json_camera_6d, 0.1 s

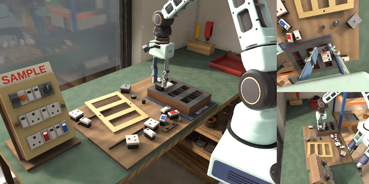R 98 -54 1125, -2 88 48, -71 -35 62, 43. Base. Camera 611, 2 -87 -49
{"arm": {"position": [0.098, -0.054, 1.125], "rotation": [-0.709, 0.330, -0.624, -0.705, -0.351, 0.616], "gripper": 0.043}, "base": [0.000, 0.000, 0.000]}

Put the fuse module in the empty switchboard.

{"arm": {"position": [0.098, -0.039, 1.134], "rotation": [-0.709, 0.331, -0.623, -0.705, -0.352, 0.615], "gripper": 0.035}, "base": [0.000, 0.000, 0.000]}
